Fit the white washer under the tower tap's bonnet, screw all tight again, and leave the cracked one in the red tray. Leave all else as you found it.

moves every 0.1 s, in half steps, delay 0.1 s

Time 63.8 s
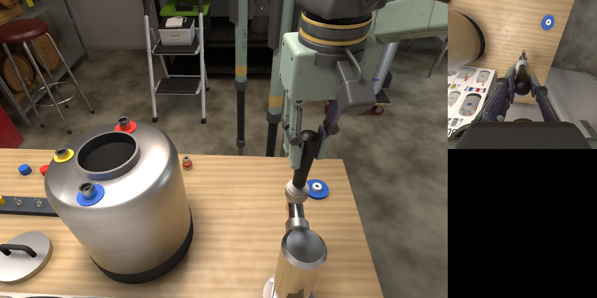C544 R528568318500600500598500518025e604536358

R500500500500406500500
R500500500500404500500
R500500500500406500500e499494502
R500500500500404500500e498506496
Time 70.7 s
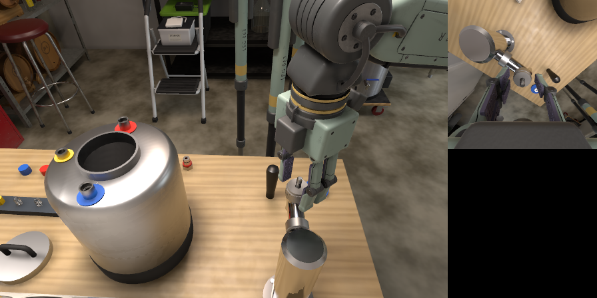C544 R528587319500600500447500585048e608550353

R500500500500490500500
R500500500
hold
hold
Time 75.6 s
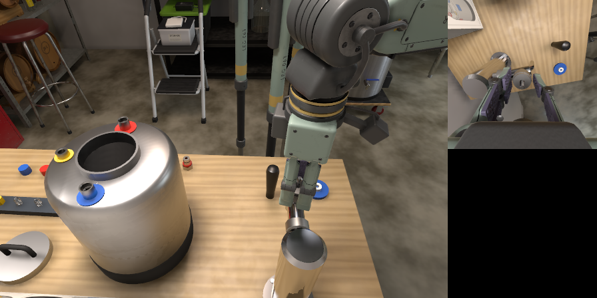C544 R528588319500600500540500592042e609538358

R500500500500610500500
R500500500500612500500
R500500500500612500500
R501502498500612500500
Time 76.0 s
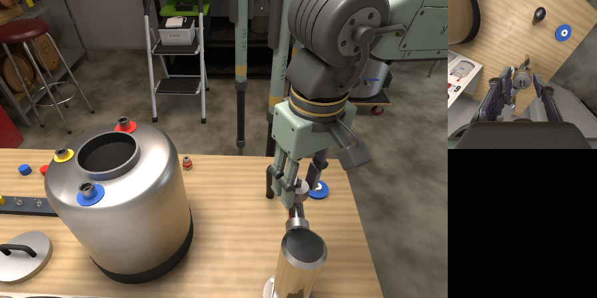C544 R528588319500600500595500532042e609544355

R501500498498612499500
R500500500500614500500e500508497
R499500502500614500500e500500500
R500500500500612500500
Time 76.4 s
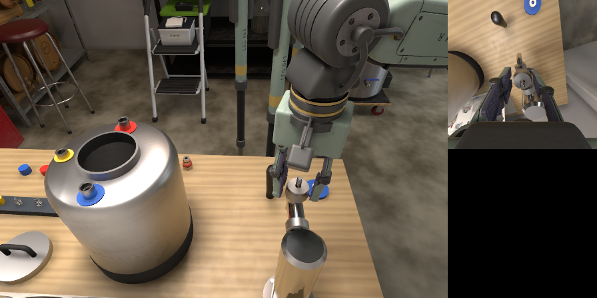C544 R528588319500600500587500451042e608548354

R500500500500610500500e500508497
R500502500500610500500e500492503
R500500500500612500500
R500498500500612500500
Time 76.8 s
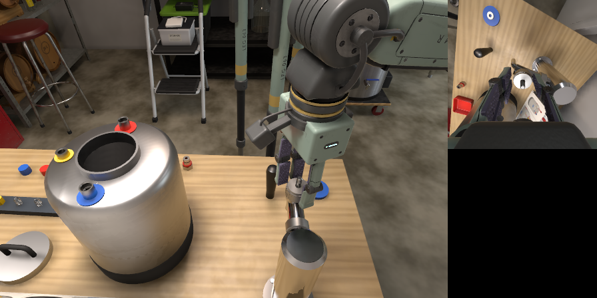C544 R528588319500600500523500403042e608548354

R500500500500610500500e502496501
R500502500500612500500
R500500500500612500500
R500500500500610500500e500500500
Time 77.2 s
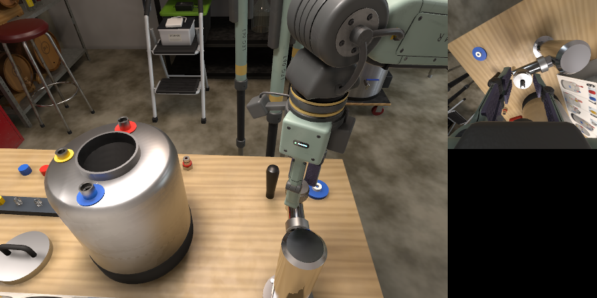C544 R528588319500600500443500418042e608548354

R500500500500614500500e502490504
R500500500500612500500
R500500500500612500500e497504498
R500500500500612500500e500490503
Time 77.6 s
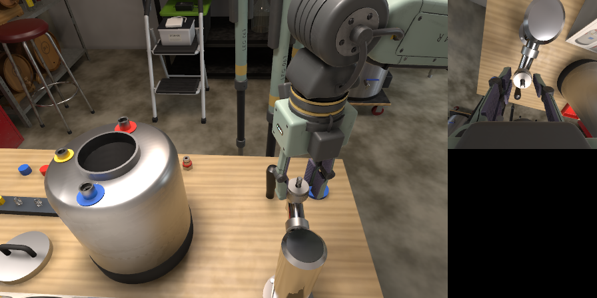C544 R528588319500600500401500486042e608549354

R500500500500614500500
R500500500500614500500
R500502500500604500483
R500500500500572500500
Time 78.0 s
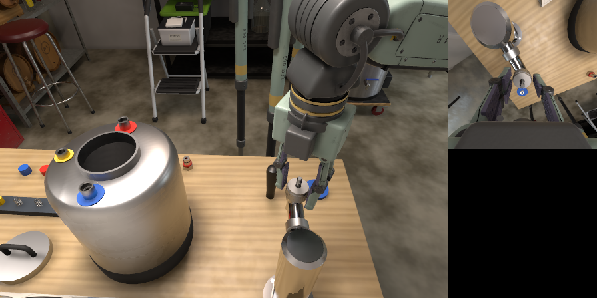C544 R528588319500600500423500564042e608550353

R500500500500534500500
R500500500500496500500
R500500500500466500500
R500500500500432500500
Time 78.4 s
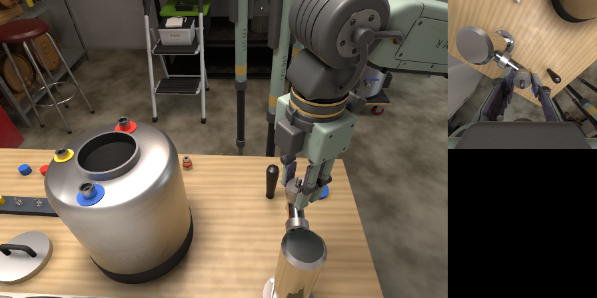C544 R528588319500600500446500584033e608552353

R500500500500406500500
R500500500500392500500
R500500500500390500500
R500500500500388500500
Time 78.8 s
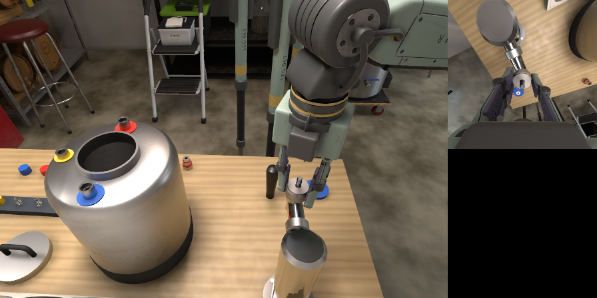C544 R528588319500600500407500537033e609548354

R502500501500390500500
R502500501500390500500e500468513
R502500501500390500500
R502500501500388500500
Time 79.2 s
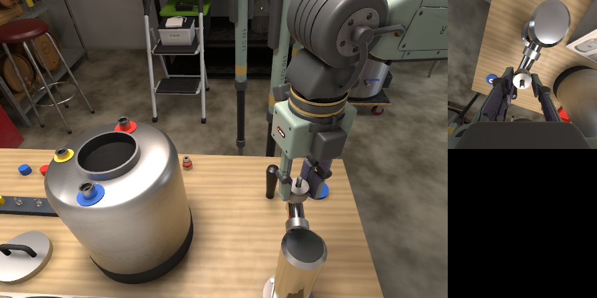C544 R528588318500600500410500456033e609542356

R502500501502388501500e499488504
R502500501502388501500e500498500
R500500503500392500500e500498500
R500500503500392500500e500506497
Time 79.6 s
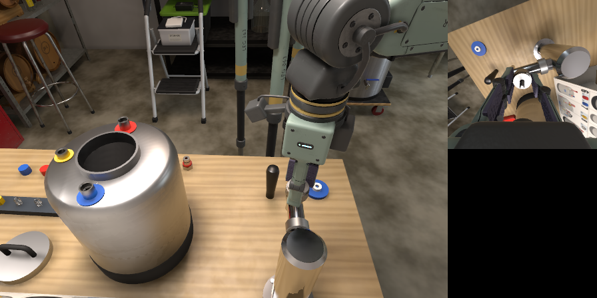C544 R528588318500600500472500404033e609539358

R500500503500390500500
R500500503500390500500e500500500
R500500503500390500500e500504497
R500500503500390500500e500500500
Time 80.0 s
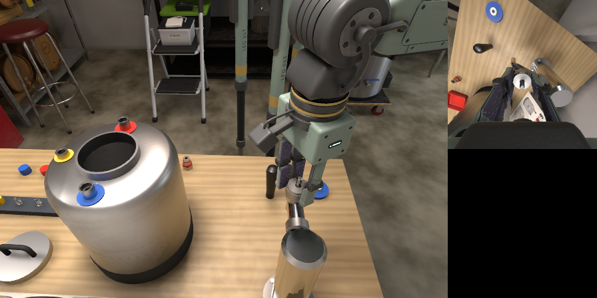C544 R528588318500600500551500414033e609539358

R500500503500392500500e500504497
R500500503500390500500
R499500502502392501500e497496500
R499500502502390501500e498504499
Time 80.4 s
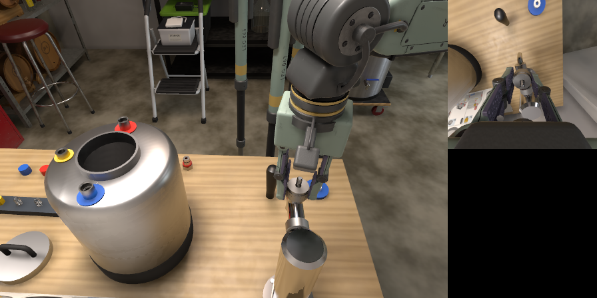C544 R528588318500600499598500478033e609539358

R499500502500390500500
R499500502500390500500e501504498
R500500500500388500500
R500500500502388501500e500506497
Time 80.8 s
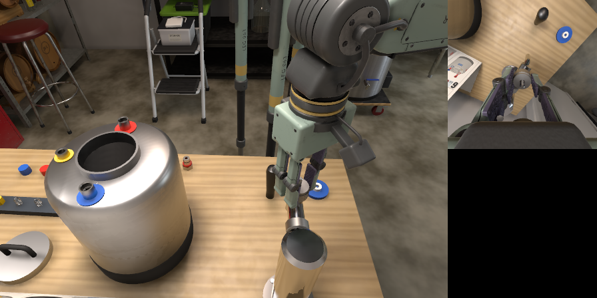C544 R528588318500600500583500556033e609538358

R500500500500390500500e500508497
R500500500500390500500
R500500500500394500500
R500500500500434500500
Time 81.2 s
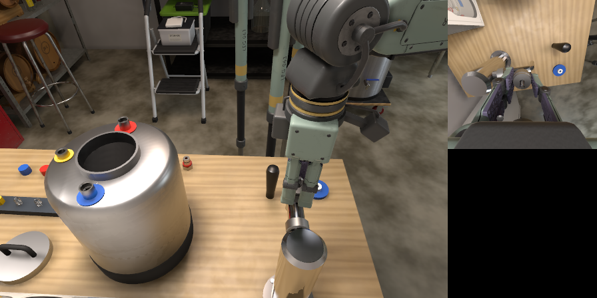C544 R528587319500600500515500599033e609538358

R500500500500476500500
hold
hold
R500500500500506500510
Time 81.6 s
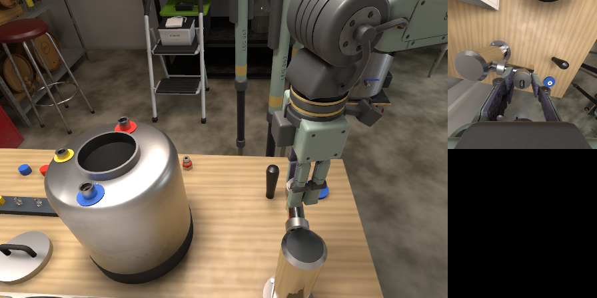C544 R528587318500600500486500599033e608536359

R500500500500518500509
R500500500500554500500
R500500500500592500500
R500500500500608500500e502534484
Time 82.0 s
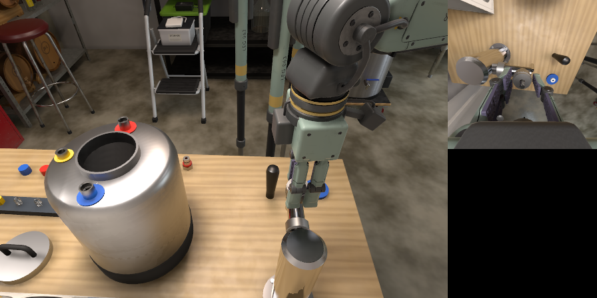C544 R528587319500600500505500600042e608537359

R500500500500610500500
R500500500500612500500
R500500500500614500500
R500500500500612500500
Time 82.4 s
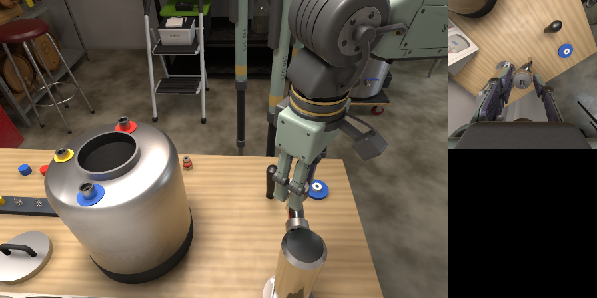C544 R528587319500600500576500566042e609543356

R500502500500612500500
R500500500498610499500
R500500500498612499500e498510496
R500500500500612500500e500500500
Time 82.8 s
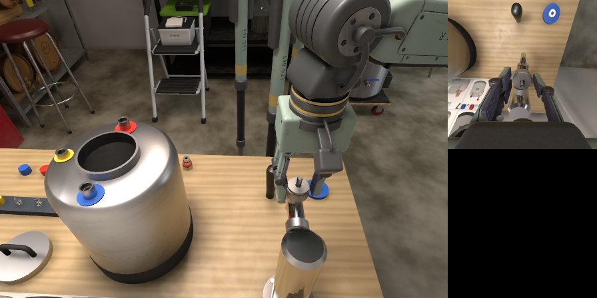C544 R528587318500600500599500489042e608548354

R500500500500612500500
R500500500500610500500
R500500500500612500500e500492503
R500500500500610500500
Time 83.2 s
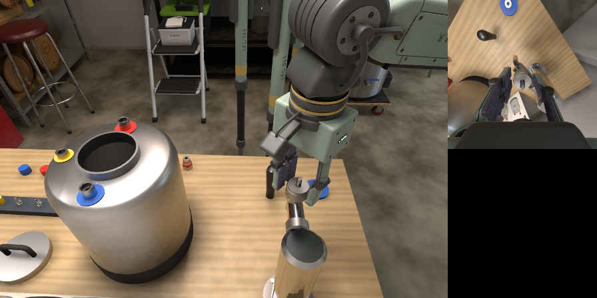C544 R528587319500600500558500419042e608550353

R500498500500610500500e500502500
R500502500500610500500e499494502
R500500500500610500500
R500498500500612500500
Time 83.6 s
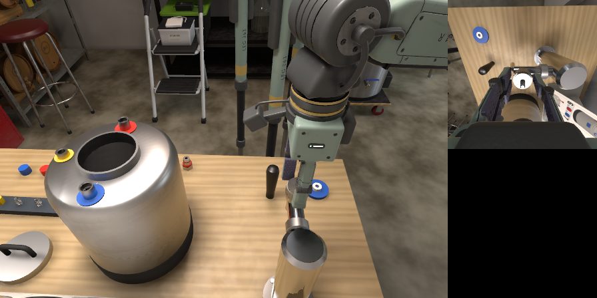C544 R528588318500600500480500402042e608548354

R500500500500610500500e500496500
R500502500500608500500
R500500500500612500500
R500502500500614500500e499496502
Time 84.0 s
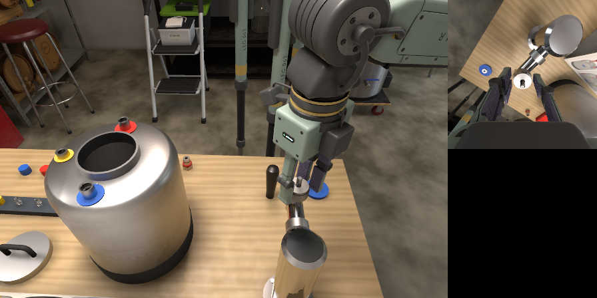C544 R528587319500600500415500448042e608548354

R500500500500610500500e501484506
R502498501500610500500
R500500500500612500500
R498502499500610500500
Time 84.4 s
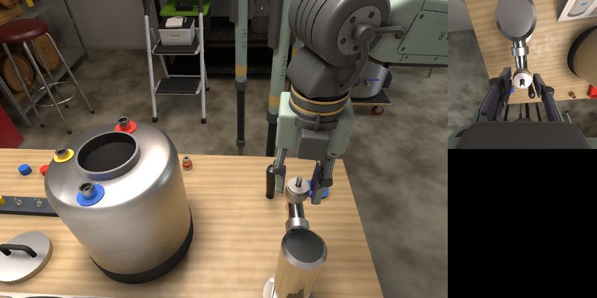C544 R528587319500600500404500528042e608548354

R499500502500602500483
R500500500500572500500
R500500500500532500500
R500500500500496500500
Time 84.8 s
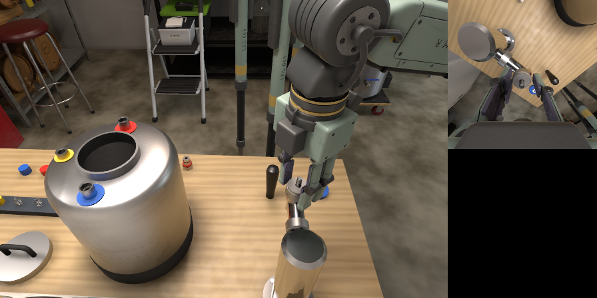C544 R528587319500600500446500584038e608552352

R500500500500466500500
R500500500500432500500
R500500500500404500500
R500500500500394500500
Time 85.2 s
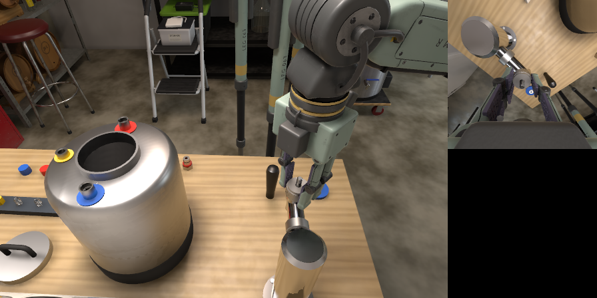C544 R528587319500600500428500569033e608551353

R502500501500388500490
R502500501500388500500
R502500501501388498500
R502500501501392498500
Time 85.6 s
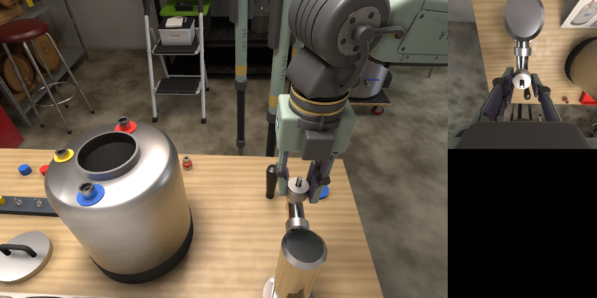C544 R528587318500600500400500495033e609547354

R502500501500388500500
R502500501500390500500
R502500501500390500500
R500500503500388500500
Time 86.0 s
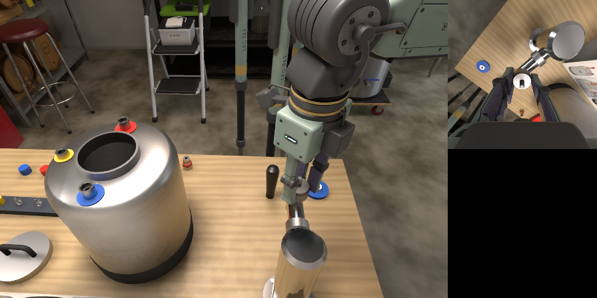C544 R528587318500600500434500425033e609541356

R500500503500390500500e500494503
R500500503500390500500
R500500503500388500500e500506497
R500500503500390500500
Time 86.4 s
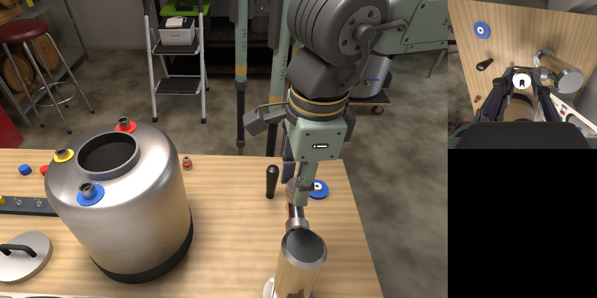C544 R528587318500600500511500401033e609538358

R500500503500392500500e501506498
R500500503500388500500e502508497
R500500503500388500500
R499500502500388500500e500500500
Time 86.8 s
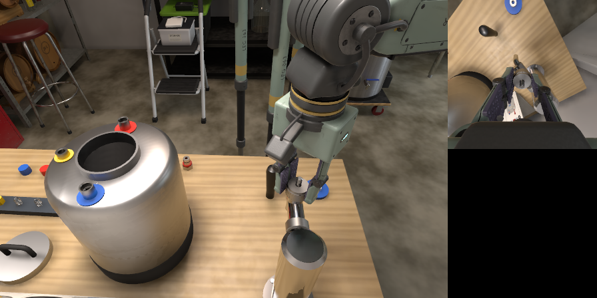C544 R528587318500600500580500440033e609539357

R499500502500390500500
R499500502500390500500e501506498
R499500502500388500500e502508497
R499500502500392500500
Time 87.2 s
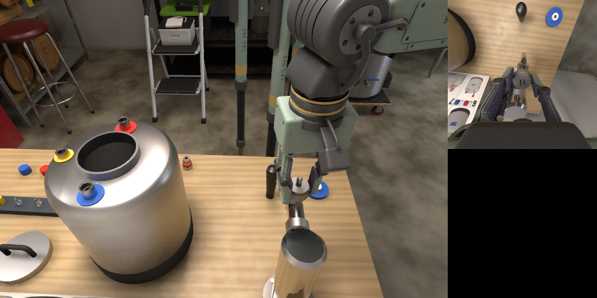C544 R528587318500600500598500519033e609539358

R499500502500390500500e500502500
R499500502500390500500
R500500500500390500500e501488506
R500500500499390502500
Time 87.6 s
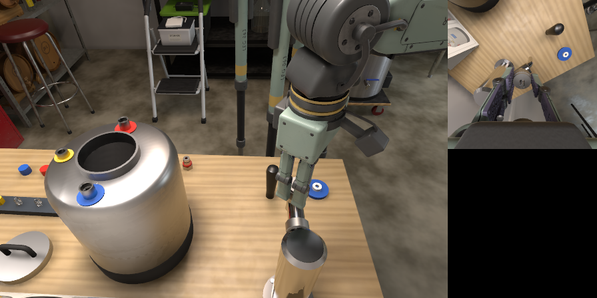C544 R528587319500600500554500584033e608538358

R500500500500396500500
R500500500500434500500
R500500500500476500500
R500500500500496500500
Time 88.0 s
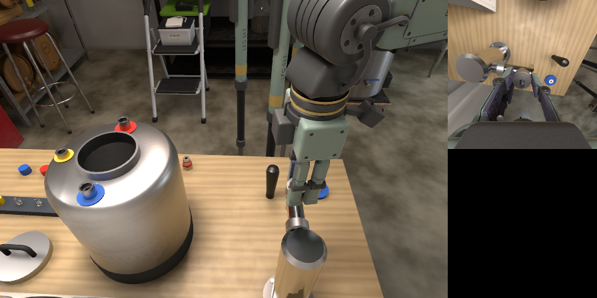C544 R528587319500600500489500599033e608534360

hold
R500500500500500500510
R500500500500506500509
R500500500500518500500
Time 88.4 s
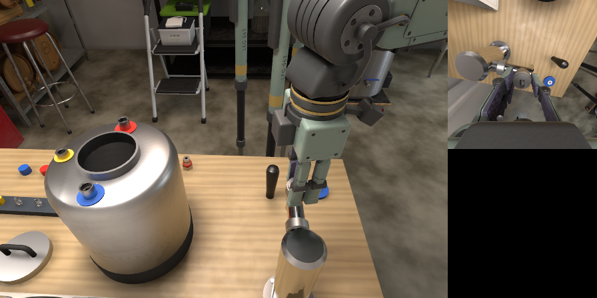C544 R528587319500600500487500599035e608533360

R500500500500554500500
R500500500500590500500
R500500500500608500500
R500500500500612500500e501534486
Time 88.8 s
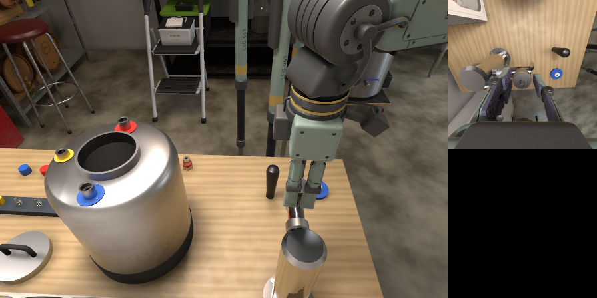C544 R528587319500600500524500597042e608536359

R500500500500610500500
R500500500500612500500
R500500500500614500500
R500500500500604500483
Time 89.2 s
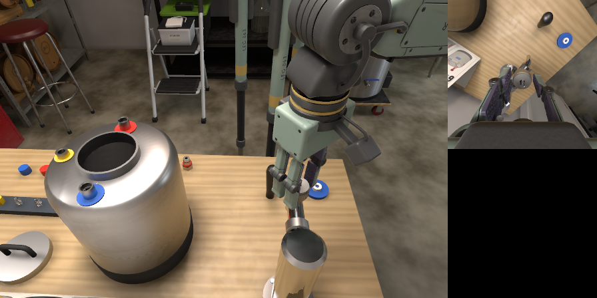C544 R528587319500600500588500547042e609543356

R500502500500572500500
R500500500500534500500
R500500500500496500500
R500500500500466500500
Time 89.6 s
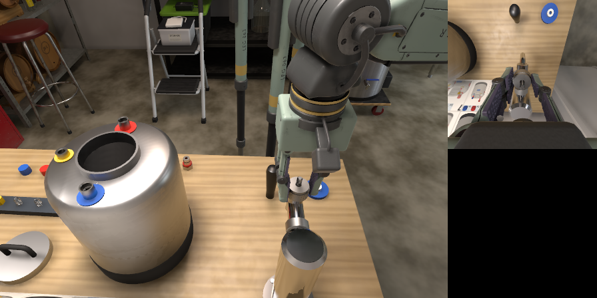C544 R528587319500600501600500495033e608546355

R500500500500432500500e502490504
R500500500500404500500
R500500500498392499500
R500500500498388499500
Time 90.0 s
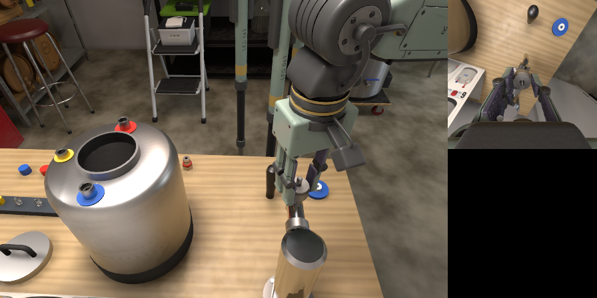C544 R528587319500600501592500539033e609544356

R500500500500390500500
R501500498500392500500
R501500498500390500500e499476512
R501498498500398500500
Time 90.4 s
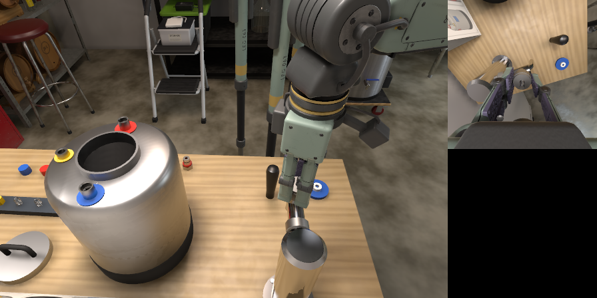C544 R528587319500600500533500594033e608537358

R500496500500434500500
R502492501
R502494501500496500500
hold
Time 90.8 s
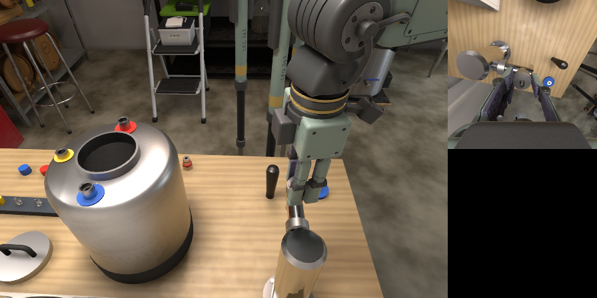C544 R528586319500600500485500599033e608533360

hold
R500482500498516499500
R500462500498532499500
R498444503501546498500
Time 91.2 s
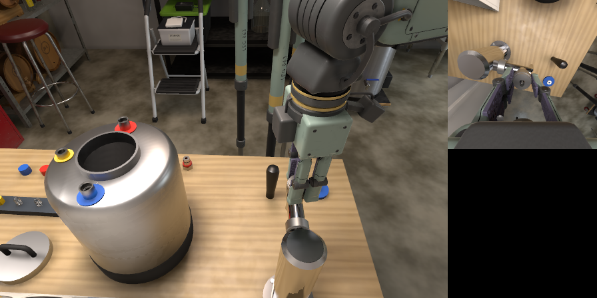C544 R528585319500600500489500599033e608533360

R492438507501556498500
R477464521500560500500
R459498535500562500500
R443534547500574500500
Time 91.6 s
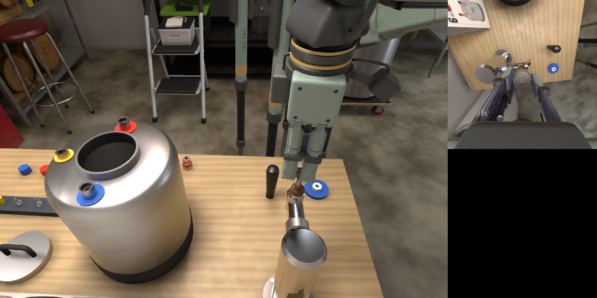C544 R526574321500600500528500596033e605531360

R434558556500588500500e471544471
R437580555502598501500e471560466
R446596550502604501500e472568467
R461612536502608501500
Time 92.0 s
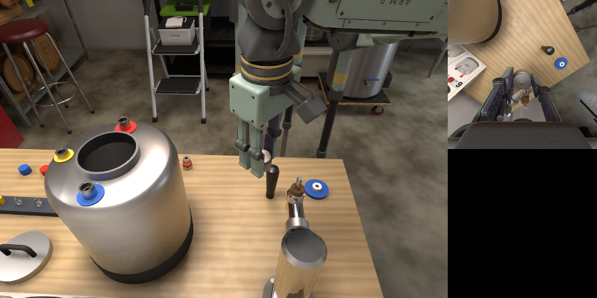C544 R513585332501600500579500561033e599540355

R477618521500606500500
R488618509500602500500
R498610503500594503500
R500598500500584503500
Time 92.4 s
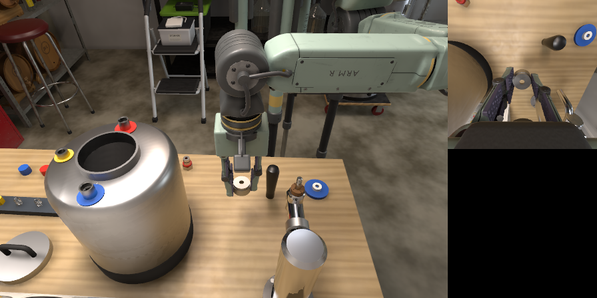C544 R507610337501600500599499488033e596556349

R501580498499568502500
R500562500500544500500
R502550501500524500500
R500534500500510500500
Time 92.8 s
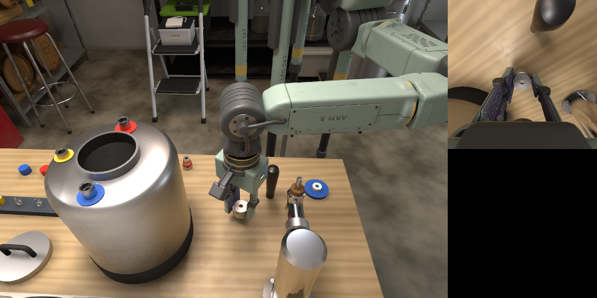C544 R507629337500600500581500441033e597566348

R501520498500504500515
R501508498500506500500
R500502500500510500500
hold
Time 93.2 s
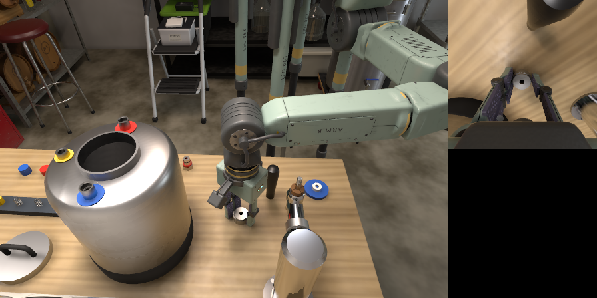C544 R507634337500600500577500436039e597569348

R500500500
hold
hold
R500482500500500500492
R500462500
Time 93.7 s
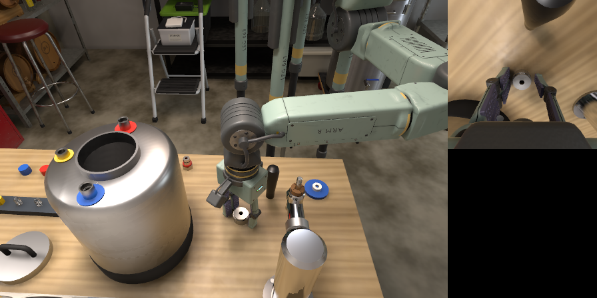C544 R507634337500600500575500434048e597569348

R500436500
R500418500
R500396500e494456505
R499384502
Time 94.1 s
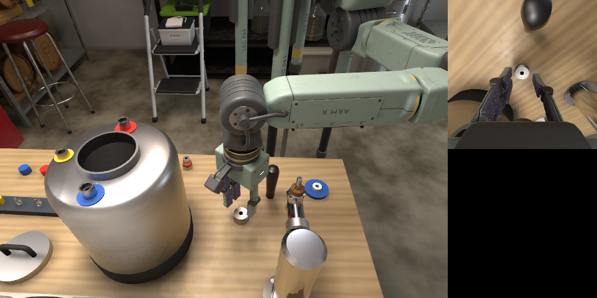C544 R507621337500600500575500434040e597563348

R500374500
R500374500
R504378495
R511382488
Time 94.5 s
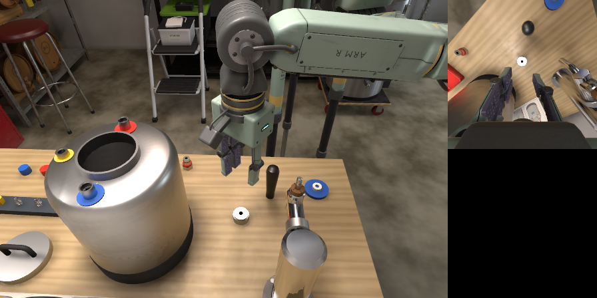C544 R507595337500600500575500434040e595550351

R534402471
R554430453
R572468436
R574500433498500499500
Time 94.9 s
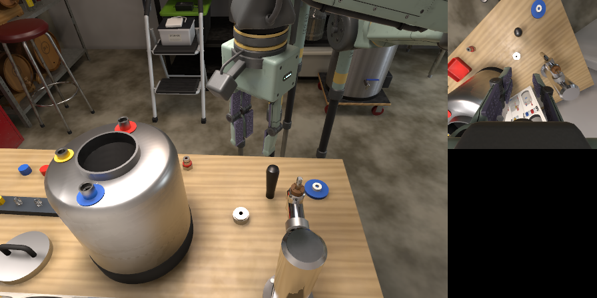C544 R514573331500600500575500434040e597541354

R563528445
R544546460e534534495
R521552481
R508550493
